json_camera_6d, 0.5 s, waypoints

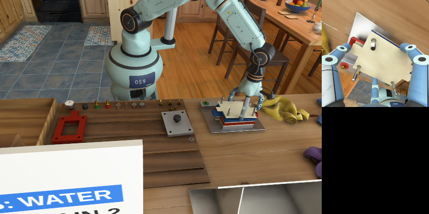R 359 4 972, -5 77 64, -99 5 -13, 124, tips 0 -70 147, 61 34 146, -62 34 146. Base. Camera 681, 5 -77 -63
{"arm": {"position": [0.359, 0.004, 0.972], "rotation": [0.128, 0.635, -0.761, -0.991, 0.045, -0.129], "gripper": 0.124, "thumb": [0.000, -0.070, 0.147], "index": [0.061, 0.034, 0.146], "middle": [-0.062, 0.034, 0.146]}, "base": [0.000, 0.000, 0.000]}

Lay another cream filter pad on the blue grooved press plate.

{"arm": {"position": [0.358, 0.012, 0.979], "rotation": [0.128, 0.634, -0.762, -0.991, 0.046, -0.128], "gripper": 0.130, "thumb": [0.000, -0.073, 0.147], "index": [0.065, 0.036, 0.146], "middle": [-0.065, 0.036, 0.147]}, "base": [0.000, 0.000, 0.000]}
